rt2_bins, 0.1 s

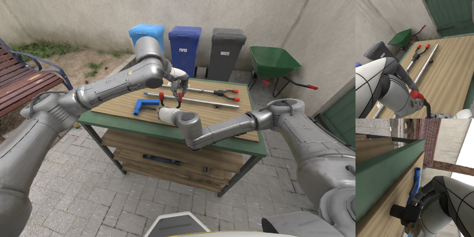R 609 -25 917, 84 -22 -50, 27 96 3, 33, tips 14 23 134, 25 73 136, 7 73 136, -11 47 60. L 600 -76 1026, 3 -4 -100, -60 80 -5, 6, tips 16 -35 134, 17 -65 135, 7 -48 67, -11 -46 60. Base. Camera 135 -10 1371, 68 -8 -73, -12 -99 0

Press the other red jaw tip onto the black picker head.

0 128 128 128 128 128 128 210 128 130 126 128 127 127 128 127 127 128 128 128 128 128 128 128 128 128 255 128 128 128 128 128 128 128 128 128 128 128 128 128 128 128
